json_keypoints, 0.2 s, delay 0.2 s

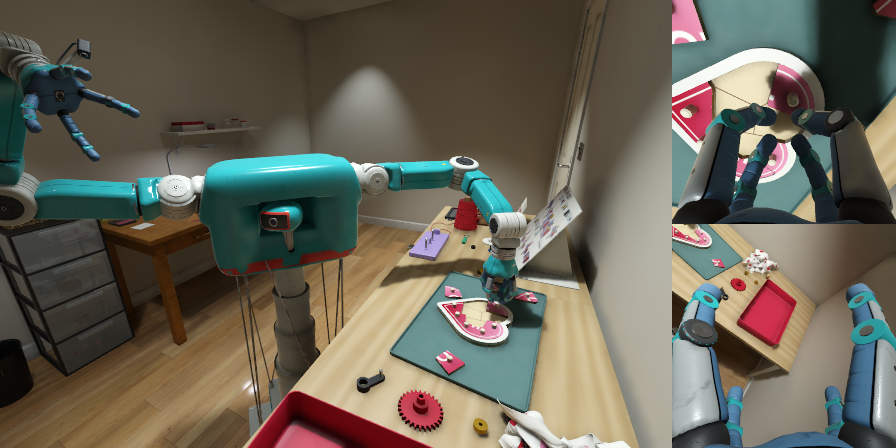R 299 -334 580, 58 63 -53, 68 -72 -12, 126, tips 0 -73 123, 72 0 123, 0 72 123, -72 0 123. L 332 535 69, 0 0 -100, -24 97 0, 23, tips 0 18 123, 18 0 123, 0 -18 123, -19 0 123. Base. Camera 926 -108 570, -90 27 -33, 30 95 -4
{"right": {"points": [229.7, -409.0, 642.6, 249.0, -281.0, 588.0, 348.5, -386.6, 571.1], "thumb": [0.0, -72.6, 123.2], "index": [72.4, 0.0, 123.3], "middle": [0.0, 72.4, 123.3], "ring": [-72.4, 0.0, 123.3]}, "left": {"points": [332.4, 534.6, 188.8, 327.0, 555.7, 68.8, 337.3, 513.9, 68.7], "thumb": [0.0, 18.1, 122.6], "index": [18.4, 0.0, 122.9], "middle": [0.0, -18.4, 123.1], "ring": [-18.6, 0.0, 123.0]}, "base": [0.0, 0.0, 0.000]}

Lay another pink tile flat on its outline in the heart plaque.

{"right": {"points": [229.6, -409.3, 642.6, 249.0, -281.3, 588.0, 348.5, -387.0, 571.1]}, "left": {"points": [258.4, 602.3, 189.2, 247.9, 621.0, 69.2, 268.8, 583.5, 69.2], "thumb": [0.0, 18.2, 122.6], "index": [18.7, 0.0, 122.7], "middle": [0.0, -18.3, 123.1], "ring": [-19.0, 0.0, 122.8]}, "base": [0.1, 0.0, 0.000]}
